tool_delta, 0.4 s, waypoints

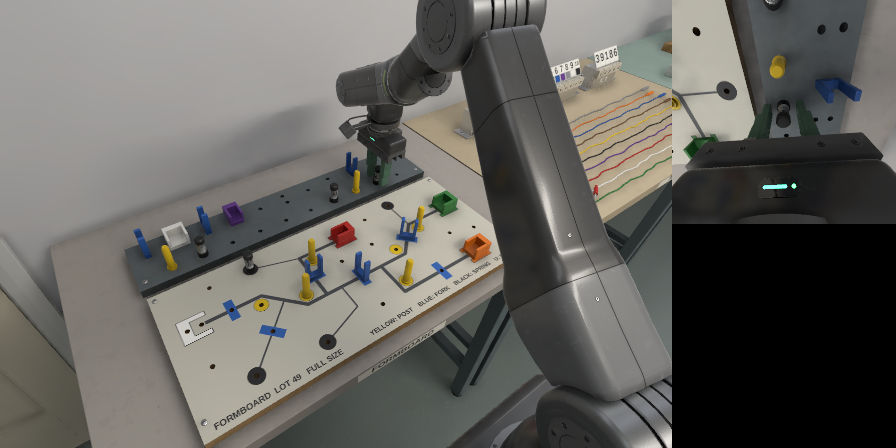R 104 571 764, 0 100 0, -55 0 83, 35. Base. Camera 591, 1 69 72, 100 -2 0

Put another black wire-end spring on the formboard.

R500500500500500500465 B500500500
